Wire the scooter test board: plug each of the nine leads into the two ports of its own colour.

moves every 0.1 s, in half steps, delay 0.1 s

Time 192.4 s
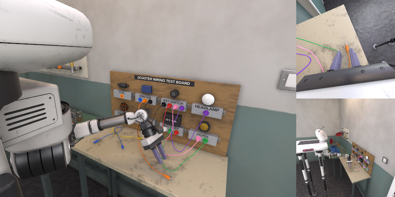C517 R524627392546582465439500421026e409598402

R505532496
R503516499
R500506500
hold
hold
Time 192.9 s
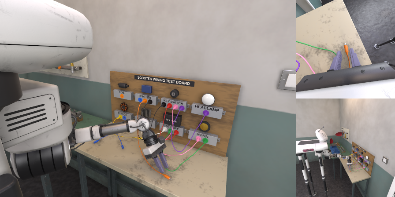C517 R526635390545582464438500422026e410601401

R500500500
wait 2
R509508493
R514516488500502500500
R514526488500504500500
R510530492500504500500
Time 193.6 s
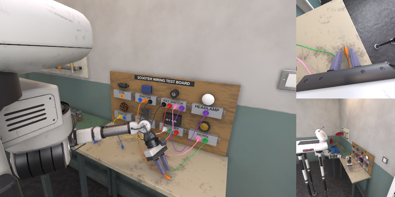C517 R528639388545582464436500423026e412602401

R505526496
R504518498
hold
R500502500
R499500502500500500474
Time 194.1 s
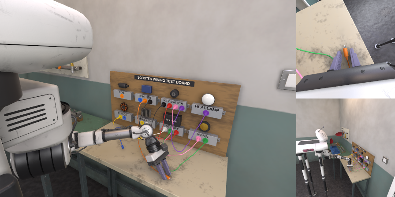C517 R529643387544582463436500423026e413604400

hold
R500500500
hold
hold
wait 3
R499478502
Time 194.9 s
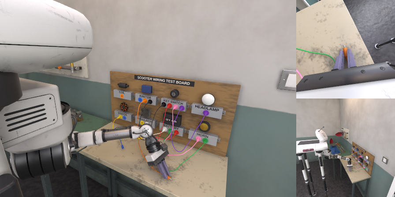C517 R529643387544582463436500423011e413605400

R496454502
R488428505e493464517
R481408509500496500500e485454517
R472402516500484500500e473456510
R467408520498472499500e461462500
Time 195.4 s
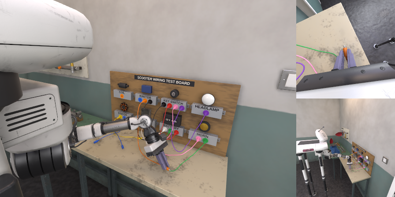C517 R526628389545582464437501422011e411598403

R460418528498468499500
R453426540500466500500
R446438549499466502500
R437448556499466502500
R430456563500464500500e438476468
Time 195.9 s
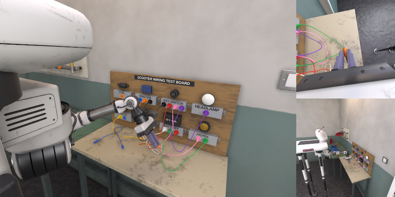C517 R515606399553582479463500407011e398588401

R427462569500462500500e438478464
R426464570500462500500e447482464
R426464570500464500500e449478465
R426466570500464500500
R426464570500462500500
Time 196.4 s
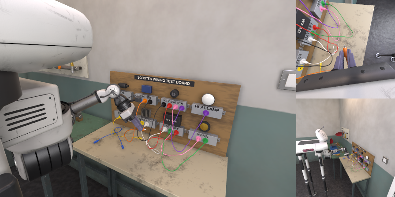C517 R495595418558582498497500400011e382583391

R426464570500462500500
R426464570500464500500e472472477
R426464570501464503500e473468479
R425464569502462501500e477470480
R425464569500462500500e479474481
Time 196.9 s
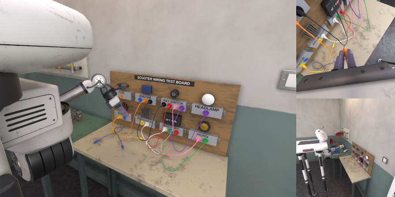C517 R475586437554582518531500405011e373577384

R425464572500462500500e483472485
R429464574500462500500e490468494
R432466576502464501500e496468500
R446472580502466501500e504468509
R462478584502466501500e512468519
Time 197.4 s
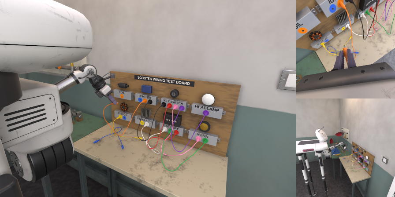C517 R455576458545582535562499422011e370569381

R477488591500466500500e526468534
R492494597500466500500e534470541
R505500603502468501500
R514504599502470501500
R514508575502480501500
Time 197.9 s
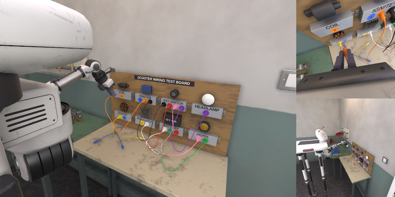C517 R449573483531582547583500445011e378560390

R511504548
R506500525
R505500512
hold
R502502501
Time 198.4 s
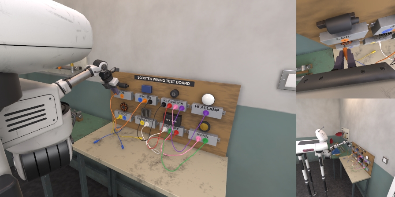C517 R451574495527582550588501452011e386559397

hold
hold
hold
hold
R502510504
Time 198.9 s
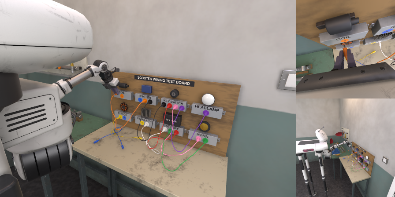C517 R451575495527582550588501452011e386559397

R505522507498502499500e502504501
R507530511
R509530512
R511522513
R510512515
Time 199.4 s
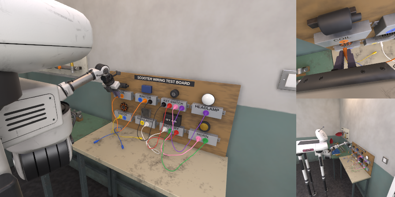C517 R453581498527583549587500451011e387561398

R509504517
R507500516
R508498514
R510498515
R509500519
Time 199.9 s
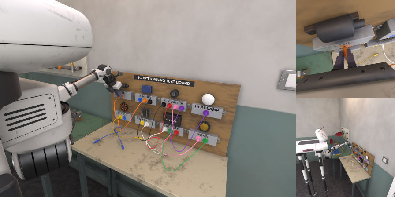C517 R455582501527583549587500451011e391561401

R509500519
R507500516
hold
hold
R503500506504500498500
R499500497501500498500
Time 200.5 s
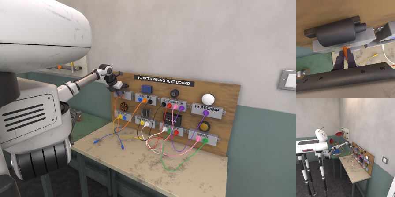C517 R456582502526584547587500451011e393560402

hold
R499500497
hold
hold
R499500497497502501515
hold
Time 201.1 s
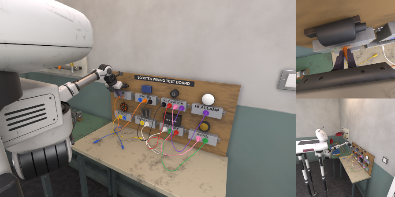C517 R456582502527583548587499451011e393561402

R499500497500500500500
hold
R497490494
R491476481499500502500e484480488
R483462462
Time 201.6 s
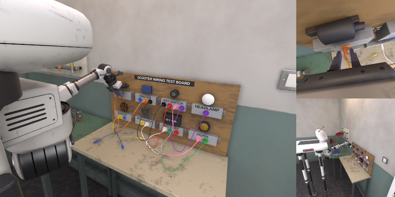C517 R455580501527584547587499451026e392560402

R474458441
R471470423500508500500
R472488414500522500500e438518447
R476504410500530500474e441524447
R485514410500534500500e450532450
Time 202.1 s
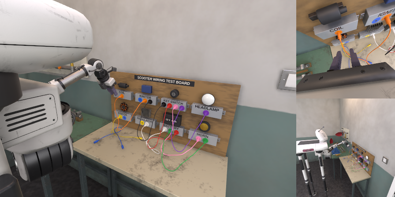C517 R448573480533583544580500441026e377561389

R500524412500538500500e463544457
R513534415500540500500e471548462
R526542420498540499500e480546470
R535550425498538499500e488548477
R540554431500538500500e496548484
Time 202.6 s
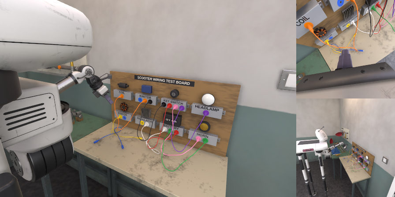C517 R451581460545583532558500418000e370570381

R543556435500538500500e502544489
R541558438498538499500
R540562440498538499500
R538568448498538499500
R533574455500538500500e511546493
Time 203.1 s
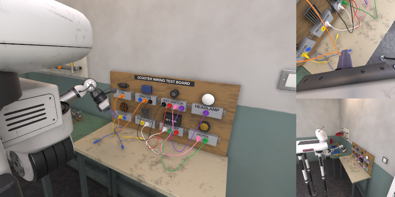C517 R463599441555583512522500402000e371587377

R530580464500538500500e513544494
R523584472498538499500e518544497
R520588482498538499500e521542500
R516590489501538498500e521538503
R517584498501532498500
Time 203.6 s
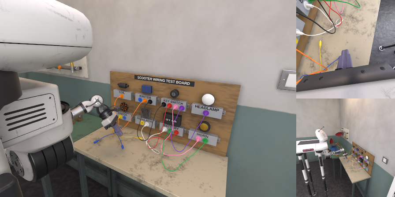C517 R470622433556582492486500401000e376598376

R521574512500522500500
R529556533500512500500
R538534557
R543516576e551482563
R548506588e561470570
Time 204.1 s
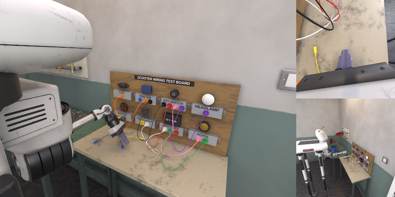C517 R478635442555582485474499403000e384602382

R552498593e570468571
R554496594501500498500e576468568
R546496580e568472554
R532496556
R517496533
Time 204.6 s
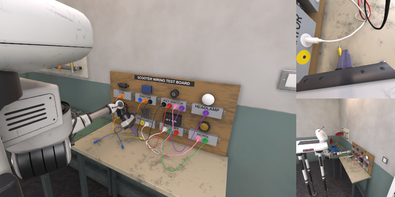C517 R490636464555582484473499404000e402594400

R508498518
hold
hold
hold
hold
R503510502500498500526
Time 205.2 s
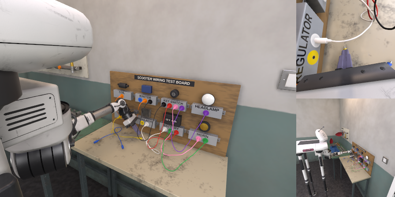C517 R492636468555582485474499403000e407593403

R505522503502498501500
R505530503
R505530503
R504526500
R503518499
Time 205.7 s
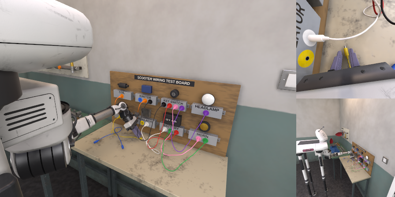C517 R493642468555582486475500403026e409596403

R500508500500498500500
R500502500
hold
R500500500500500500474
hold
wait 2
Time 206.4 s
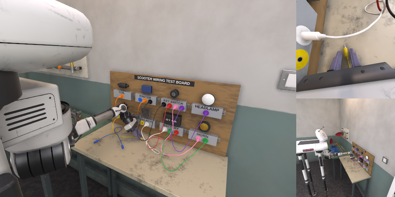C517 R493644468555582486476500403026e408596402

hold
hold
hold
hold
R498482496
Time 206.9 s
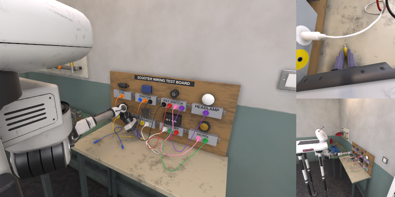C517 R493644468555582486476500403011e408596402

R490462489e479482500
R477458472500496500500
R465468454499488502500
R460480446499476502500
R459488448500466500500
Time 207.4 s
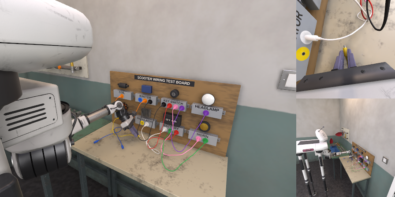C517 R487635460555583492486500401011e396597395

R460488449498454499500e427524431
R464484451498446499500
R466474455500444500500
R472466460500442500500
R484454472500442500500
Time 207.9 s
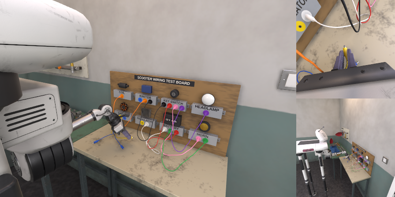C517 R478629448554582518529501404011e381602380

R494442483498442499500
R504438498498442499500
R512440512500442500500
R521452528500448500500
R523466544500456500500
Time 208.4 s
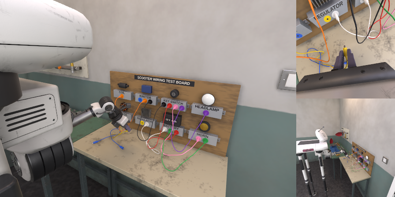C517 R479613448536582545577501436011e382598383

R528484563500468500500
R534498576501478498500e549480552
R537512584e548482544
R535516583501496498500e546488536
R527514565e536494526
